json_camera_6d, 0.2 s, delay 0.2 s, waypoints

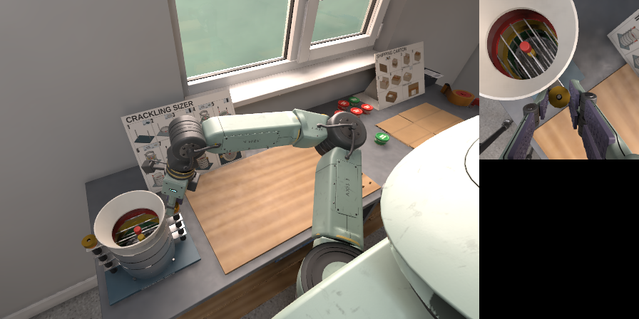R -180 120 658, -30 66 68, 12 -68 72, 29. Base. Camera 736, 0 -73 -69
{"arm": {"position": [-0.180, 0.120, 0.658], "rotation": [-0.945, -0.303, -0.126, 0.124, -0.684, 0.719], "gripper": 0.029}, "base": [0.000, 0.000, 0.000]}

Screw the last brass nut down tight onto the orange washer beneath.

{"arm": {"position": [-0.176, 0.120, 0.658], "rotation": [-0.942, -0.321, -0.095, 0.158, -0.677, 0.718], "gripper": 0.040}, "base": [0.000, 0.000, 0.000]}
